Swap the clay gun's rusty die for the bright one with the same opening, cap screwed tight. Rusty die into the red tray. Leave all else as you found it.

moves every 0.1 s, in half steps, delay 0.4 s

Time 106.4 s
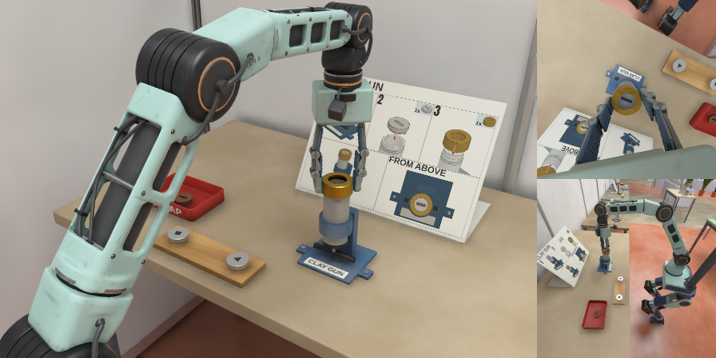C529 R530622467500600500400500505058e475549398

R501500502499606498500
R501500502499604498500
R501500502499606498500
R501500502497606499500
R501500502497604499500
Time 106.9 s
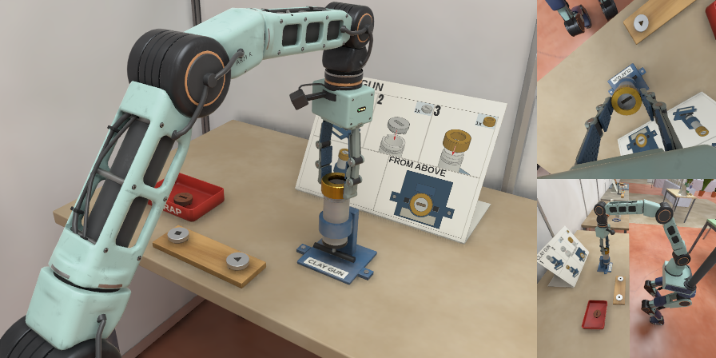C529 R530622467499600500443500582058e472549401

R503500501497604499500
R503500501497604499500
R501500502496606500500
R501500502496606500500
R502500499498604501500
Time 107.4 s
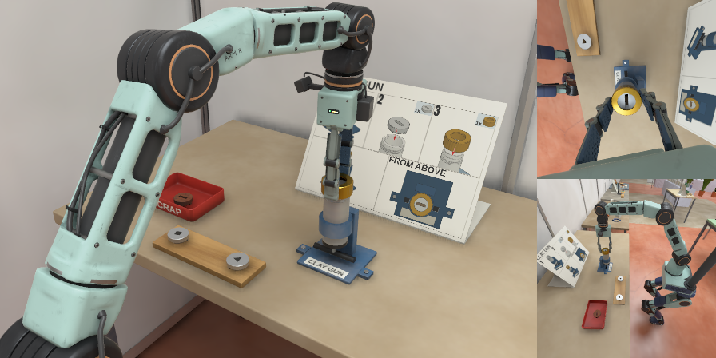C529 R530622467500600501549499587058e469549404

R502500499498606501500
R502500499498606501500
R502500499498602501500
R500500500500576500500
R502502499501548502500e492506513
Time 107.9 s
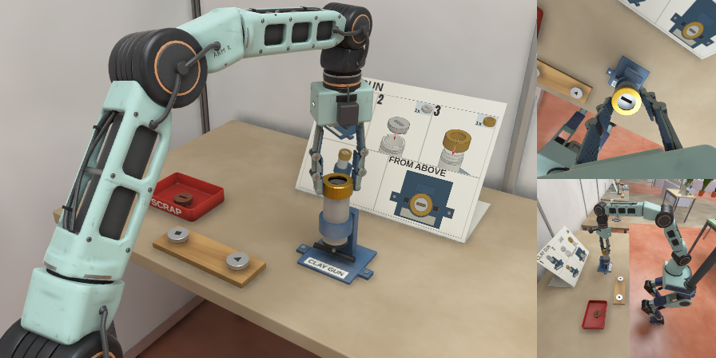C529 R530622468501600500600499506058e465550407

R502502499501534502500e480516527
R500500500500522500500
hold
hold
R500500500500500500511
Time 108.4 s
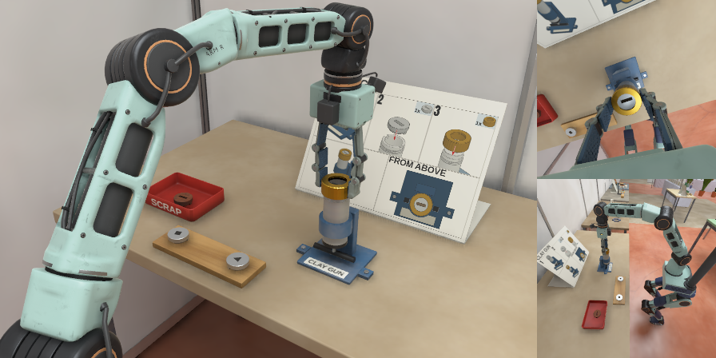C529 R530622468500600500574500433058e462551411

hold
hold
hold
R500502500500496500500
R500500500500476500500
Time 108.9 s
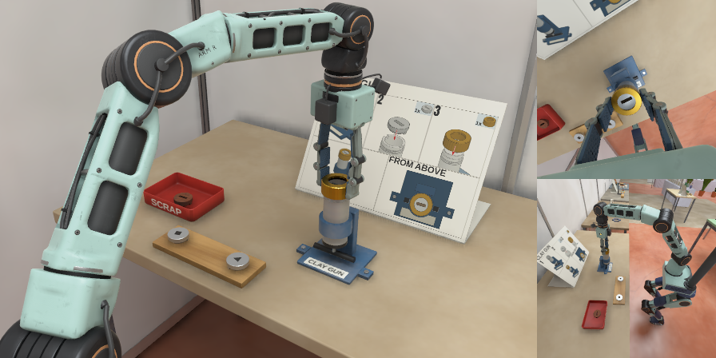C529 R530622468500600500567500426060e460553414

R500500500500452500500
R500500500500426500500
R500500500501404502500
R502500499501396502500
R502500499500396500500
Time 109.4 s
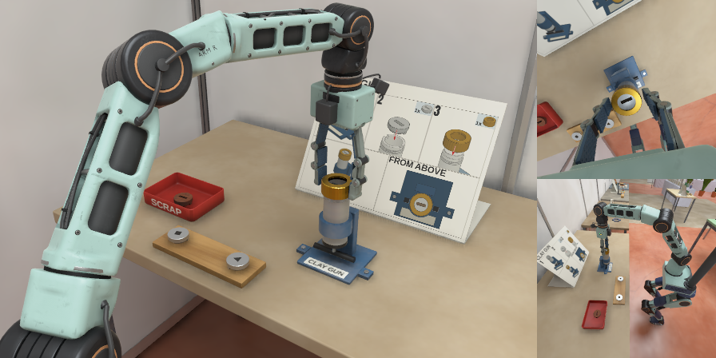C529 R530622468500600500573500431069e460553414

R500500500502396499500
R500498500503396501500
R500500500501396502500e509496492
R500500500500394500500
R498500501500394500500
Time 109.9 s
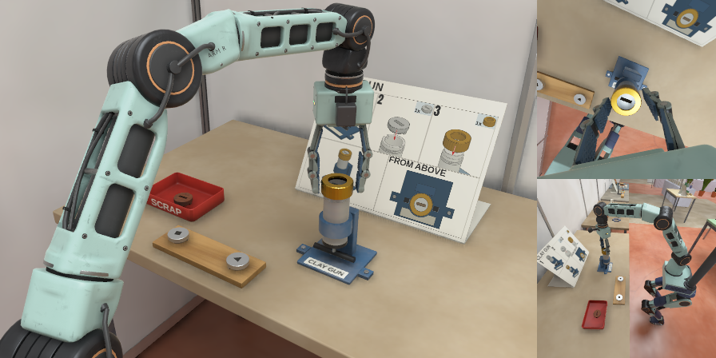C529 R530622467500600499599500512069e463551410

R500500500500394500500
R500500500500396500500
R500500500501396502500
R500500500501396502500
R500500500500396500500
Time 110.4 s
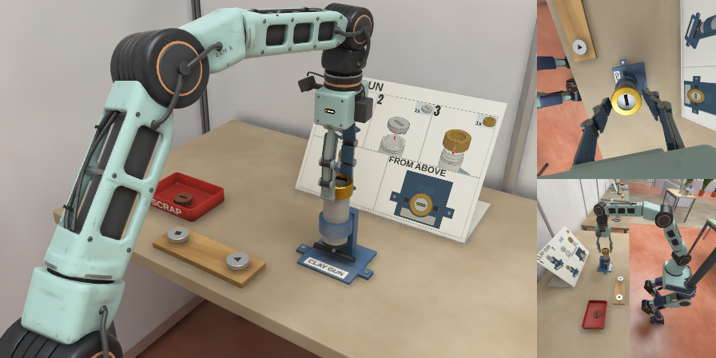C529 R530622467500600500543500590069e466550407

R500500500500394500500
R500500500500394500500
R500500500501394502500
R500500500501396502500
R502500499500394500500
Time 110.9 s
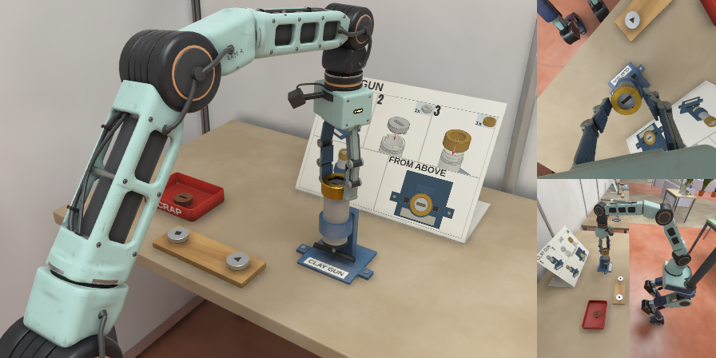C529 R530622468500600500447500585069e470549403

R500500500500396500500
R498500501500392500500
R500500500500394500500
R499500498501396502500
R500500500501394502500
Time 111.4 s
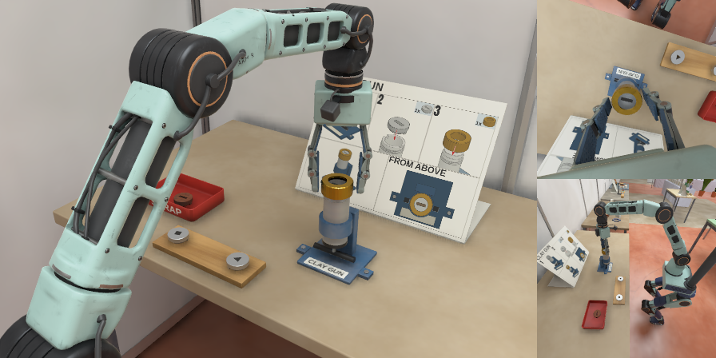C529 R530622468500600500400500500069e473549400

R500500500500396500500
R500500500500396500500
R500500500501394502500
R500502500501394502500
R500500500500394500500
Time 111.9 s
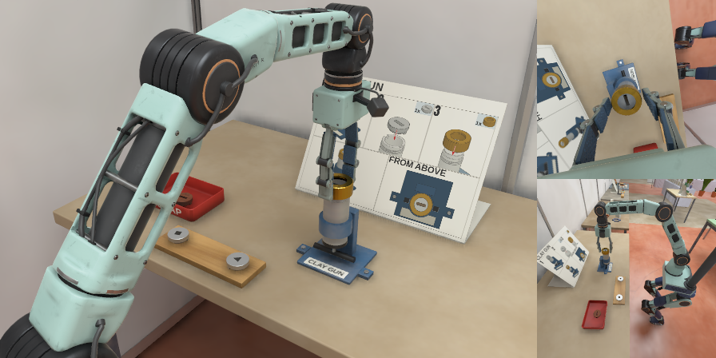C529 R530622468500600500447500415069e477549397

R500500500500398500500e506502494
R500500500501416502500
R500500500500440500500e520506487
R502500499500468500500
hold
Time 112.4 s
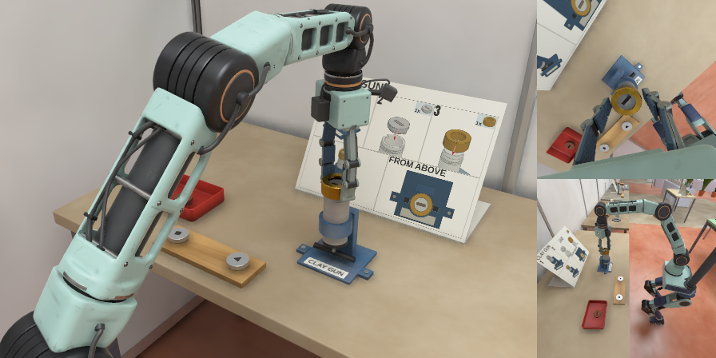C529 R530622467500600500544500410069e481550395

hold
R498500501500500500460
R500500500502500499460
R500500500500500500460
R500498500500500500460
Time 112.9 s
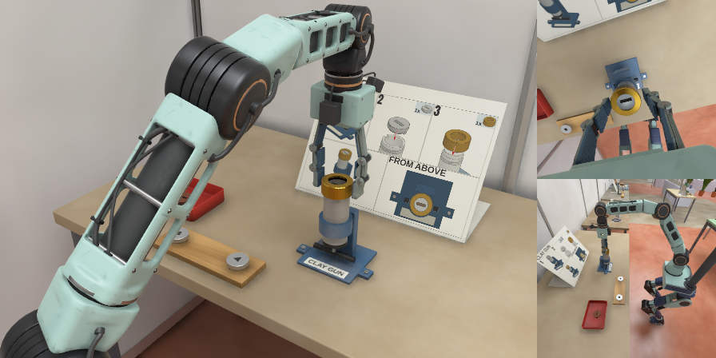C529 R530622467500600500580500441069e484551393

R500500500500500500490
R500500500500500500490
R500500500500504500490
R500500500500524500500
R500500500500548500500
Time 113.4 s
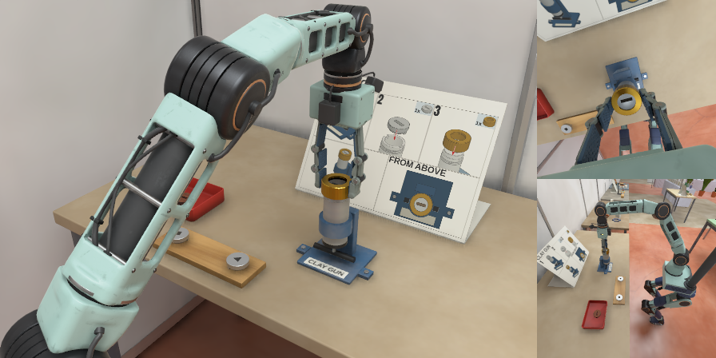C529 R530622468500600500581500441057e484551393

R500500500500574500500
R500500500499594498500
R500500500499604498500
R500500500499606498500
R500500500499604498500
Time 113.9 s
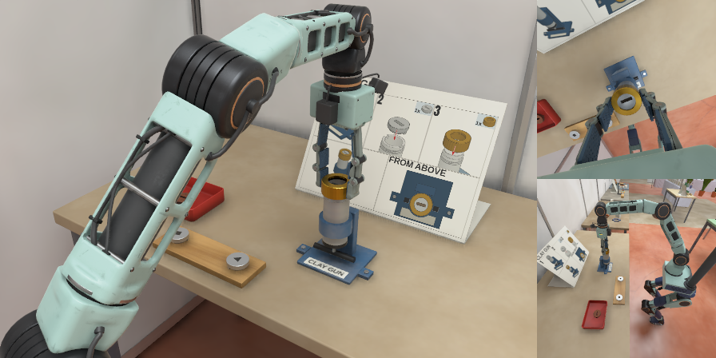C529 R530622468500600500572500431057e483551393

R500500500499604498500
R500500500497608499500
R500500500497604499500
R500500500497606499500
R500500500497604499500
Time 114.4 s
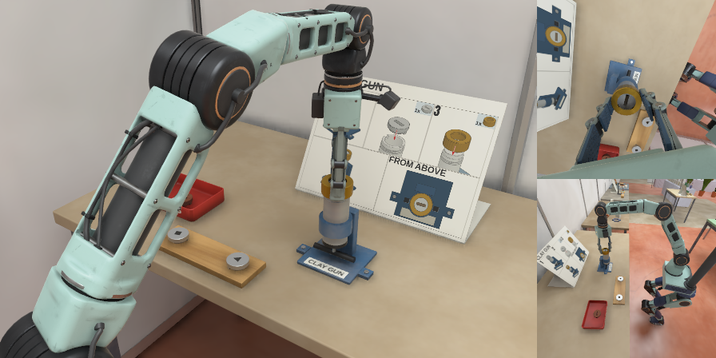C529 R530622467500600501479500402057e479549395

R500500500498604501500
R500500500498606501500
R500500500498604501500
R500500500498606501500
R500500500500606500500
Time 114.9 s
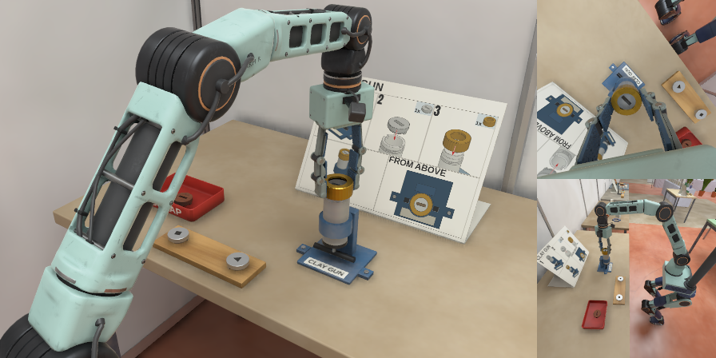C529 R530623468500600500406500466057e475549398

R500500500500606500500
R500500500500606500500
R500500500500606500500
R500500500500604500500
R500500500498604501500
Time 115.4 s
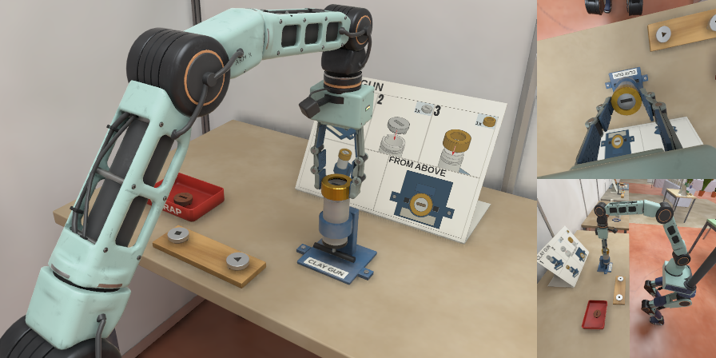C529 R530623468500600500415500553057e472549401

R500500500498604501500
R500500500497606499500
R500500500497606499500
R500500500497606499500
R501500502497604499500
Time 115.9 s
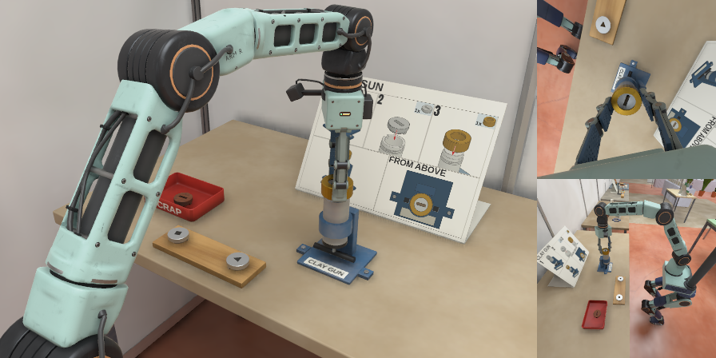C529 R530623467500600500511500599057e469549404

R501500502497604499500
R501500502498604501500
R501500502498606501500
R501500502498606501500
R501500502498602501500
